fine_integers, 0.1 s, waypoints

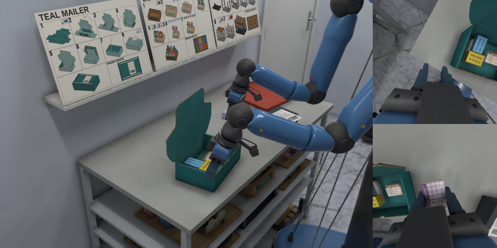R 477 -247 137, 17 -12 -98, -56 -83 1, 50. L 640 165 155, 32 -16 -94, -45 -89 0, 34. Base. Camera 833 1093 840, -11 -87 -48, -99 12 0
47671,-24665,13662,29255,-8898,3057,5050,63969,16501,15548,29326,-7027,5347,3364,0,0,0

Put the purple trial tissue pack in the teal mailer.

51222,-17773,13686,29324,-8942,3042,4053,63978,16540,15546,29318,-7027,5347,3364,-6,-40,8
